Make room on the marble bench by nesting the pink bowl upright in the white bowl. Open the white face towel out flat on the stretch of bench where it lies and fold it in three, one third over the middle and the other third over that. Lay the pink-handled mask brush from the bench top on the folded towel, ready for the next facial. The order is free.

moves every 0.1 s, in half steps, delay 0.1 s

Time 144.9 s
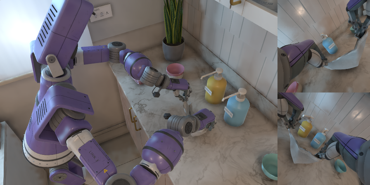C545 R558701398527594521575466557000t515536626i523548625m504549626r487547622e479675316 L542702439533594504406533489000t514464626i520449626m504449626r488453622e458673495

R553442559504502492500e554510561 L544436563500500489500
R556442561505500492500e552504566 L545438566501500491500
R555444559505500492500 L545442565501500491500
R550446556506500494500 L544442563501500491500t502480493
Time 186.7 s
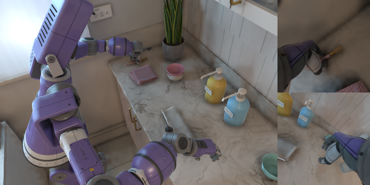C545 R549717364514599503596486525036t515521624i521572625m504572625r487573621e466658304 L475753570500600500537500407000t517465606i519444608m507456565r490459558e413686529

L500480500
L500472500r500499499
L500462500
L500456500
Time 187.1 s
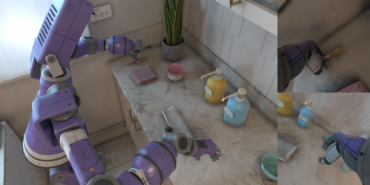C545 R549717364514599503596486525036t515521624i521572625m504572625r487573621e466658304 L475749570500600501537500407000t517465606i519444608m507455563r490457556e412684530

L500456500
L500466500498500501500
L499476503
hold
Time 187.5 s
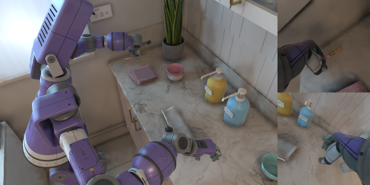C545 R549717364514599503596486525036t515521624i521572625m504572625r487573621e466658304 L475740570500600500538500407000t517465606i519444608m507455563r490457556e411682532

L500498500
hold
hold
L504498492500502500500
L507496483500504500500
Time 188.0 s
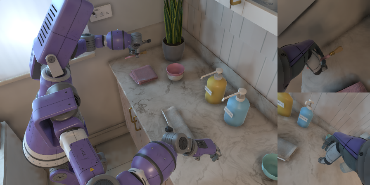C545 R549717364514599503596486525036t515521624i521572625m504572625r487573621e466658304 L475740570500600500538500407000t517465606i519444608m507455563r490457556e411681532

L512494468500508500500
L514494457500512500500
L521490439500518500500
L525488427500522500500e501496502
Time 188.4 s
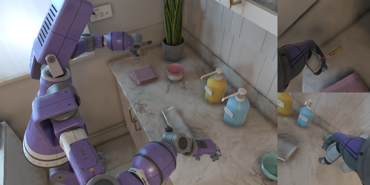C545 R549717364514599503596486525036t515521624i521572625m504572625r487573621e466658304 L477739563500600500531500405000t517465606i519444608m507455563r490457556e410682532

L528488413500528500500
L527488409500530500500
L528486407498530501500
L529486409498530501500
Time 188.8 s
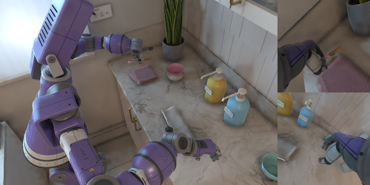C545 R549717364514599503596486525036t515521624i521572625m504572625r487573621e466659304 L483736546500600501512501401000t517465606i519444608m507455563r490457556e412682531

L530486406500530500500
L530488406500530500500e528502488
L530488406498532501500e533500486
L532488407498532501500e536502483
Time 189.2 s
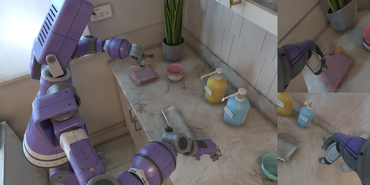C545 R549717364514599503596485525036t515521624i521572625m504572625r487573621e466658304 L489733526500600500490501400000t517465606i519444608m507455563r490457556e417683529

L534496407500530500500e541510477
L536500410500528500500e544510474
L537504408498530501500e545512471
L537506410498530501500e544512469
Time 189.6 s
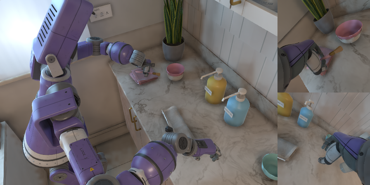C545 R549717364514599503596486525036t515521624i521572625m504572625r487573621e466658304 L496732507500600500469500405000t517465606i519444608m507455563r490457556e426685523

L537506410500530500500e545510465
L538506412500528500500e546508462
L537506410499530498500e545506460
L537506408499530498500e544508458
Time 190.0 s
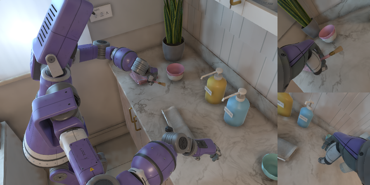C545 R549717364514599503596485525036t515521624i521572625m504572625r487573621e466658304 L504734489499600500450500413000t517465606i519444608m507455563r490457556e436687516

L537504408500530500500e544506456
L537506410500530500500e542504453
L537506410500530500500e542502451
L539506409499530498500e541500449
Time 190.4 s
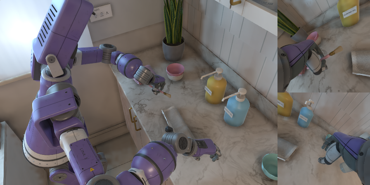C545 R549717364514599503596485525036t515521624i521572625m504572625r487573621e466658304 L512735470500600501432500426000t517465606i519444608m507455563r490457556e445688506

L537508410498530501500e538500448
L537506410497530499500e535498445
L537506408499530498500e534498441
L537506410499528498500e533498439
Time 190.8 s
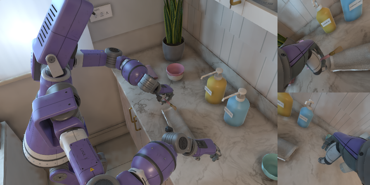C545 R549717364514599503596485525036t515521624i521572625m504572625r487573621e466658304 L520736451500600500418500442000t517465606i519444608m507455563r490457556e453688495

L539506409500530500500e532496437
L537506410500530500500e528496437
L533512420499526498500e521498439
L528518430499522498500e514502446
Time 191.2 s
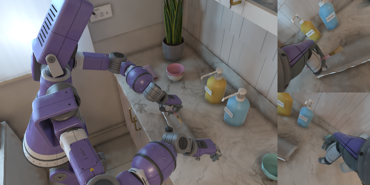C545 R549717364514599503596486525036t515521624i521572625m504572625r487573621e466658304 L528738433499600500408500460000t517465606i519444608m507455563r490457556e458687481

L520524450e508506457
L512530468
L507532483
L505532485
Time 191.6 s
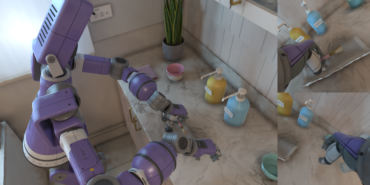C545 R549717364514599503596486525036t515521624i521572625m504572625r487573621e466658304 L532743424500600501405500467000t517465606i519444608m507455563r490457556e460689473

L504528488
L504520492
L502510495
hold
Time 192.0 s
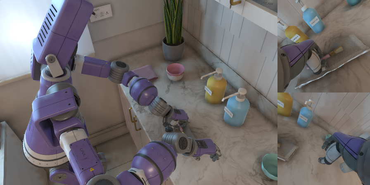C545 R549717364514599503596486525036t515521624i521572625m504572625r487573621e466658304 L532748421500600500406500467000t517465606i519444608m507455563r490457556e459690470

hold
hold
L498502501
L500504500
L500506500
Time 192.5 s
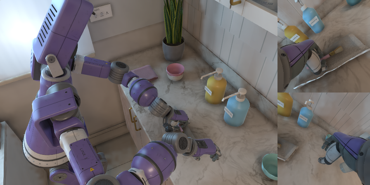C545 R549717364514599503596486525036t515521624i521572625m504572625r487573621e466658304 L532748421500600500406500467000t517465606i519444608m507455563r490457556e459691470

L500508500
L500508500
L500508500
L500506500
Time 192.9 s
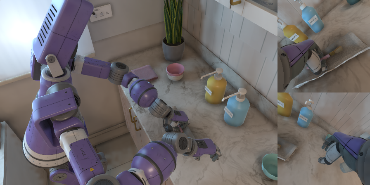C545 R549717364514599503596486525036t515521624i521572625m504572625r487573621e466658304 L532750421500600500406500467000t517465606i519444608m507455563r490457556e459691470

L500506500
L500506500
L500500500
hold
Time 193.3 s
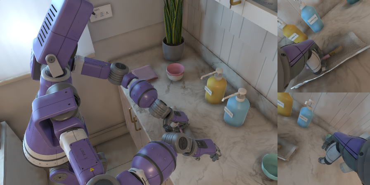C545 R549717364514599503596486525036t515521624i521572625m504572625r487573621e466658304 L532750421500600500406500467000t517465606i519444608m507455563r490457556e459692470

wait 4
Lt501496498i501505498
Lt500497499i500502499m500500502r500500501
Lt500502500i500497500m500501506r500501505
Lt500506500i499492500m499502508r500502508
Lt500506501i499492500m499500506r500500507
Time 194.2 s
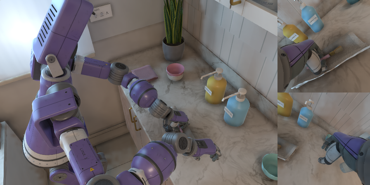C545 R549717364514599503596486525036t515521624i521572625m504572625r487573621e466658304 L532750421500600500406500467003t517467606i518441607m507457568r490459561e459692470

Lt500505500i499493500m500500506r500501505
Lt500502500i499495500m500500502r500501503
Lm500500502
Lt500501501m500500501
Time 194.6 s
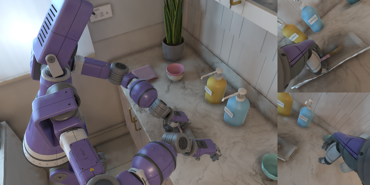C545 R549717364514599503596486525036t515521624i521572625m504572625r487573621e466658304 L532750421500600500406500467010t517471606i517434607m506457573r490460566e459692470

L500492500i500498501
L500480500500502500500t500498500i500502500r500500499
L501468502t501495498i501505498m500500497r500500497
L499460504i501505498
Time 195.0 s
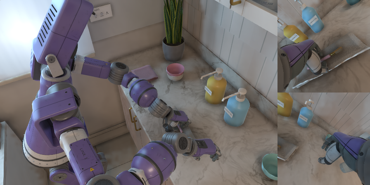C545 R549717364514599503596486525036t515521624i521572625m504572625r487573621e466658304 L532748421500600500405500468010t518470606i517434607m506457574r490460565e459690471

L490452512t500502501i500500501m500500501r500500501
L479448525499500498500t499504501
L467446544502500495500
L457448556504500492500r500500501e484484578
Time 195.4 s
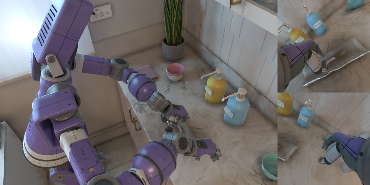C545 R549717364514599504596486525036t515521624i521572625m504572625r487573621e466658304 L530738425502600500405502468009t518470606i518435608m506457574r490460565e459688479

L450448563504500492500e479482584
L450452563504500492500e474484580
L451452565504500492500e470484577
L452450562504500492500e466482572
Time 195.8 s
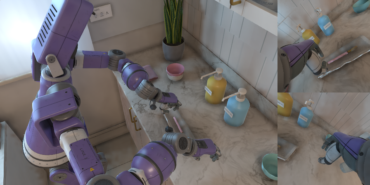C545 R549717364514599503596486525036t515521624i521572625m504572625r487573621e466658304 L520727437508600503406509468010t517471606i518435608m506457574r490460566e453684496

L458458554502500493500e469484560
L468468541
L481484524502500499500
hold
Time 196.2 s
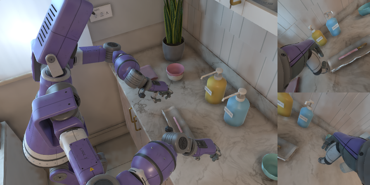C545 R548717364514599503596486525036t515521624i521572625m504572625r487573621e466658304 L512719447513599504406513468010t517471606i518435608m506457574r490460566e448682506

hold
hold
hold
hold
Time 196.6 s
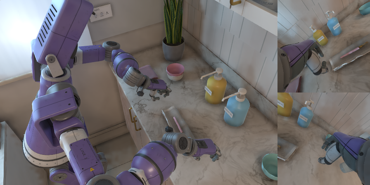C545 R549717364514599503596486525036t515521624i521572625m504572625r487573621e466658304 L512719448513599504406513469010t517471606i518435608m506457574r490460566e448682506

hold
hold
hold
hold
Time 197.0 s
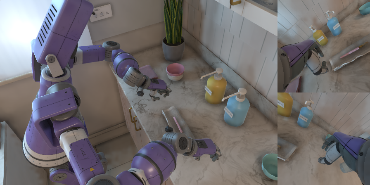C545 R549717364514599503596486525036t515521624i521572625m504572625r487573621e466658304 L512719448512599504406513469010t517471606i518435608m506457574r490460566e448682506

hold
hold
hold
hold
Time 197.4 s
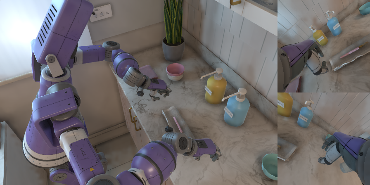C545 R549717364514599503596486525036t515521624i521572625m504572625r487573621e466658304 L512719448512599504406513469010t517471606i518435608m506457574r490460566e448682506

done
